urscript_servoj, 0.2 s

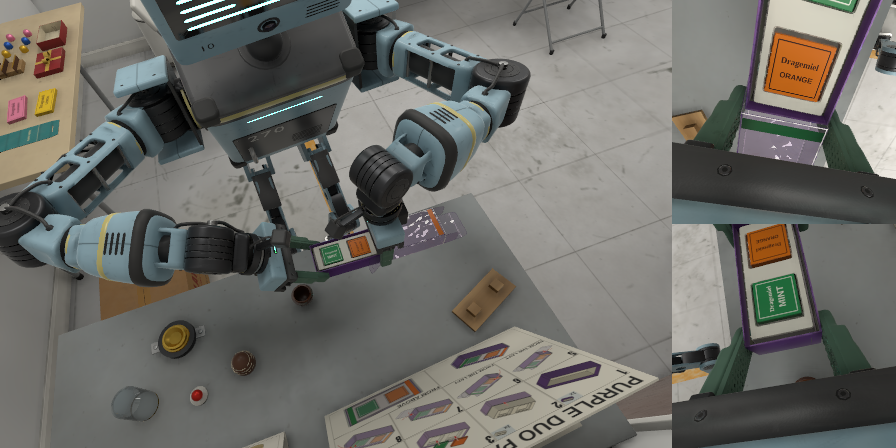R joints 134 48 -100 114 -62 42 -27, 489 -61 160, 8 73 -68, 99 -12 -2, 58. L joints 129 22 -84 95 -83 97 -23, 504 63 152, 0 0 -100, -99 12 0, 62. Torso joints 340. Camera 807 -90 785, -51 13 -85, 38 92 -9
servoj([2.3420, 0.8305, -1.7486, 1.9835, -1.0802, 0.7399, -0.4724]) # right
rq_move(120) # right
servoj([2.2484, 0.3803, -1.4701, 1.6627, -1.4433, 1.7009, -0.3968]) # left
rq_move(110) # left
set_torso([0.340])

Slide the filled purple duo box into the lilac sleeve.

servoj([2.3401, 0.8139, -1.7474, 1.9776, -1.0842, 0.7338, -0.4642]) # right
rq_move(144) # right
servoj([2.2486, 0.3803, -1.4701, 1.6633, -1.4443, 1.7001, -0.3955]) # left
rq_move(129) # left
